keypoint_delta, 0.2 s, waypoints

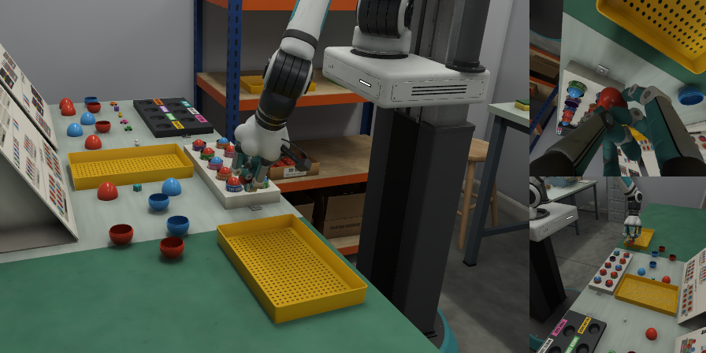R -14 436 1027, -25 90 35, -97 -26 -2, 20, tips 0 29 98, 21 -6 148, 5 -12 114, -6 -11 115, -21 -5 147. Camera 527, 2 39 92, 100 -5 0

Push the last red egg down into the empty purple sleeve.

R507501524489499501484488511t500499502i484501492m487499487r513498488l517501492
